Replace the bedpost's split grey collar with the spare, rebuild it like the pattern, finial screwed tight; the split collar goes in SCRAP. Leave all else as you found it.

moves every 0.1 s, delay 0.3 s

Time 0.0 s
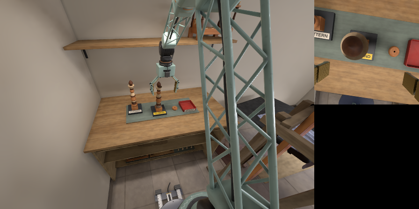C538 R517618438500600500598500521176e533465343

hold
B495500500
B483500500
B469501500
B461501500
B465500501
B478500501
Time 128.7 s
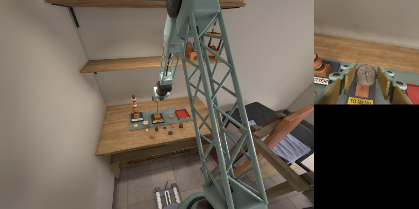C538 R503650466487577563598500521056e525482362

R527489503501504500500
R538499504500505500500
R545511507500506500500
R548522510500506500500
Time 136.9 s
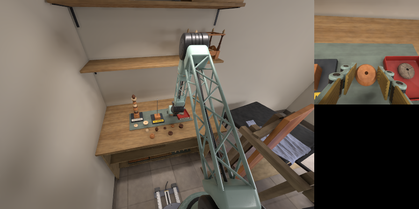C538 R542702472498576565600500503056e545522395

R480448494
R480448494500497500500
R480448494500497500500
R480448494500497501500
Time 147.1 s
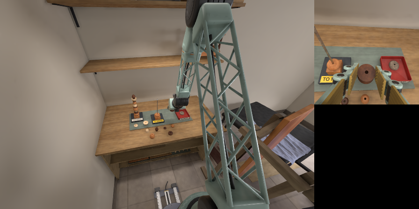C538 R538667449497577564600499505044e542487369

R462463516501495501500
R462473518501495501500
R464482519500495501500
R467494519501495501500
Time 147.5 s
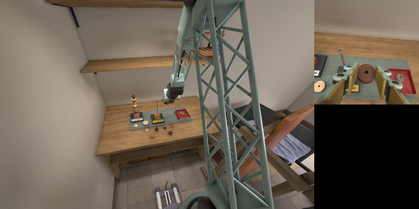C538 R521647456492577563599500513044e534473354

R472503516501496500500
R482509511501497501500
R490511505
R497508501501499501500
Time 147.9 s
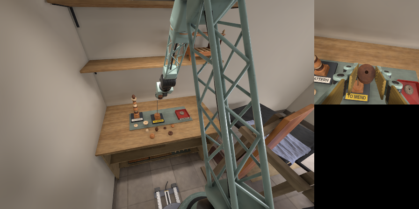C538 R508640462488577562598500519044e529472352

hold
hold
hold
R500504501
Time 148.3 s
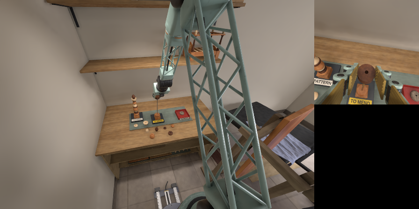C538 R503644465486577563598500521044e527476356

R500509501
R500515501
R500518500
R500523500
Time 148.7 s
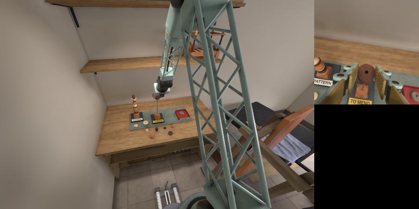C538 R503644466486577563598500521044e527476357

R500530500
R499545502
R500548501
R500547500
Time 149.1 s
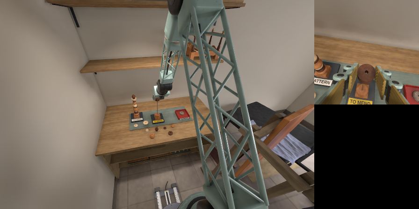C538 R503650466486577563598500521044e526480361

R500549501
R500549500
R500548500
R500545500
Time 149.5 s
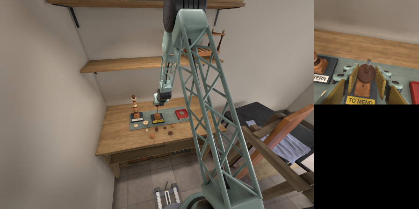C538 R503670466486577563598500521044e523494374

R500538500
R500528500
R500517500499500500516
R500508500
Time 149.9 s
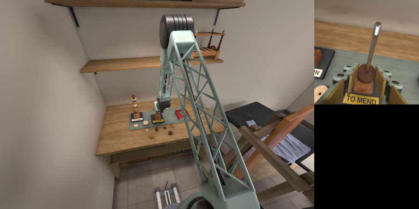C538 R503691466486576564598500521044e520514388

hold
hold
hold
hold
